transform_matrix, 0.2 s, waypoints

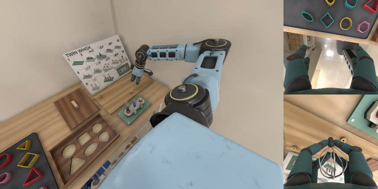R 415 -468 89, 23 6 -97, -29 96 -1, 9, tips 19 -12 130, 19 13 131, -19 5 130, -19 -5 130. L 327 363 164, 0 0 -100, 0 -100 0, 112, tips 19 66 131, 19 -66 131, -19 -66 131, -19 66 131. Base. Head -56 51. Camera 94 -64 563, 35 -53 -77, -83 -56 0
right matrix: -0.930 -0.286 0.233 0.415 -0.279 0.958 0.062 -0.468 -0.241 -0.007 -0.970 0.089; gripper: 0.009; thumb: 0.019 -0.012 0.130; index: 0.019 0.013 0.131; middle: -0.019 0.005 0.130; ring: -0.019 -0.005 0.130
left matrix: 1.000 -0.001 -0.003 0.327 -0.001 -1.000 -0.001 0.363 -0.003 0.001 -1.000 0.164; gripper: 0.112; thumb: 0.019 0.066 0.131; index: 0.019 -0.066 0.131; middle: -0.019 -0.066 0.131; ring: -0.019 0.066 0.131
base: 0.000 0.000 0.000
head: -0.982 0.882

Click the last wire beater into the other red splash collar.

right matrix: -0.748 -0.641 0.171 0.376 -0.622 0.767 0.154 -0.422 -0.230 0.009 -0.973 0.091; gripper: 0.000; thumb: 0.019 0.004 0.123; index: 0.019 -0.013 0.117; middle: -0.019 -0.016 0.117; ring: -0.019 0.016 0.117
left matrix: 1.000 -0.001 -0.001 0.327 -0.001 -1.000 -0.001 0.363 -0.001 0.001 -1.000 0.164
